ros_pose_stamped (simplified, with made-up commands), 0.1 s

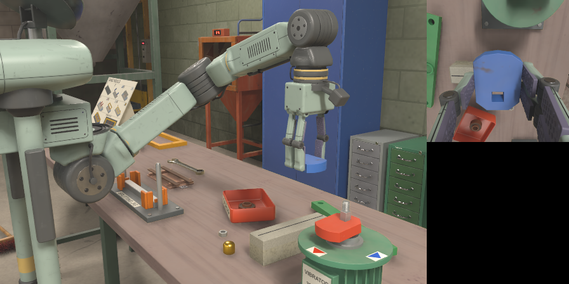R 565 -360 238, -1 1 -100, -100 0 1, 53. Base. Camera -36 -959 469, 52 82 -23, 84 -54 -2
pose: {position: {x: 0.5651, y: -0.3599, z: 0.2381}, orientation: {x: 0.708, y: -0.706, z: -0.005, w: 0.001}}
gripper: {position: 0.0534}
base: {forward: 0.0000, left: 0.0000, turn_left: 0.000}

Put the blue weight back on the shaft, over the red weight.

pose: {position: {x: 0.5512, y: -0.4103, z: 0.2391}, orientation: {x: 0.708, y: -0.706, z: -0.001, w: 0.002}}
gripper: {position: 0.0439}
base: {forward: 0.0001, left: -0.0001, turn_left: 0.000}
